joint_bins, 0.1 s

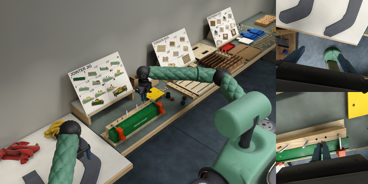R joints 87 43 -83 91 88 -95 49, 861 -231 142, 0 0 -100, 0 -100 0, 6. L joints 103 78 -85 121 101 -103 45, 599 451 271, 0 0 -100, 0 -100 0, 110. Torso joints 627. Base. Camera -220 821 1264, 60 -56 -58, -69 -72 -3

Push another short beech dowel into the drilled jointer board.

127 126 128 127 127 128 129 1 128 128 128 128 128 128 128 255 127 128 128 128
